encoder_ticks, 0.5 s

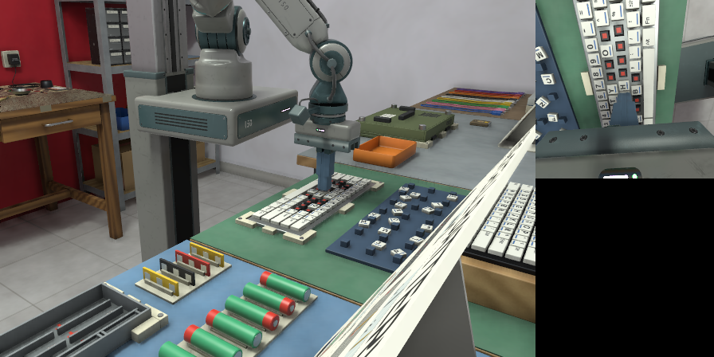R joints -109 -53 -129 121 -66 41 122, 427 -216 33, 1 1 -100, -99 12 -1, 0. Torso joints 524. Base. Camera 712 -972 324, -45 83 -33, 88 48 1
813,1450,578,3423,1293,2519,3432,0,524,0,0,2048

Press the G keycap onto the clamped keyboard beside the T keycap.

802,1437,563,3419,1276,2511,3445,0,524,0,0,2048
